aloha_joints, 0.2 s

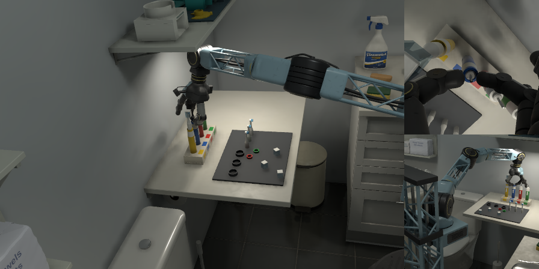R joints -32 69 -66 53 71 78 12, 982 180 982, 16 16 -97, 87 -49 6, 16, tips 0 -22 158, 30 95 176, 0 17 160, -30 94 176. Torso joints 471. Base. Camera 35 1268 1800, 55 -65 -52, -81 -58 -12
[-0.561, 1.208, -1.149, 0.928, 1.237, 1.363, 0.217, 0.10, 0.000, -0.022, 0.158, 0.030, 0.095, 0.176, 0.000, 0.017, 0.160, -0.030, 0.094, 0.176, 0.471, 0.000, 0.000, 0.000]

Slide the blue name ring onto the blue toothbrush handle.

[-0.560, 1.207, -1.147, 0.926, 1.234, 1.362, 0.219, 0.01, 0.000, -0.018, 0.156, 0.030, 0.094, 0.176, 0.000, 0.011, 0.157, -0.030, 0.094, 0.176, 0.471, 0.000, 0.000, 0.000]
